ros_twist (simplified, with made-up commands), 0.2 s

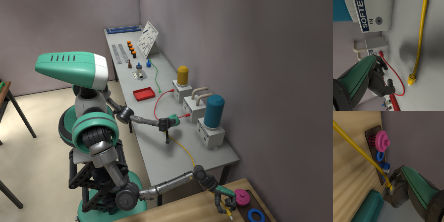R 508 -605 88, -10 -79 -61, 99 -5 -10, 6, tips 17 32 107, 18 61 109, 6 45 63, -10 43 56, -22 42 51. L 467 41 69, -6 78 -62, -100 -2 7, 17, tips 17 -25 106, 17 -70 108, 6 -43 74, -10 -40 66, -21 -39 60. Base. Camera 120 -901 1015, 25 72 -64, 95 -33 0

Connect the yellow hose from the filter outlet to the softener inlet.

right_twist: {linear: {x: 0.000, y: 0.000, z: 0.000}, angular: {x: 0.00, y: 0.00, z: 0.00}}
right_gripper: {position: 0.000}
right_thumb: {thumb_x: 0.000, thumb_y: 0.000, thumb_z: 0.000}
right_index: {index_x: 0.000, index_y: 0.000, index_z: 0.000}
right_middle: {middle_x: 0.000, middle_y: 0.000, middle_z: 0.000}
right_ring: {ring_x: 0.000, ring_y: 0.000, ring_z: 0.000}
right_little: {little_x: 0.000, little_y: 0.000, little_z: 0.000}
left_twist: {linear: {x: -0.125, y: -0.004, z: -0.085}, angular: {x: 0.02, y: 0.01, z: 0.19}}
left_gripper: {position: 0.017}
left_thumb: {thumb_x: 0.000, thumb_y: 0.000, thumb_z: 0.000}
left_index: {index_x: 0.000, index_y: 0.000, index_z: 0.000}
left_middle: {middle_x: 0.000, middle_y: 0.000, middle_z: 0.000}
left_ring: {ring_x: 0.000, ring_y: 0.000, ring_z: 0.000}
left_little: {little_x: 0.000, little_y: 0.000, little_z: 0.000}
cmd_vel: {linear: {x: 0.000, y: 0.000}, angular: {z: 0.00}}
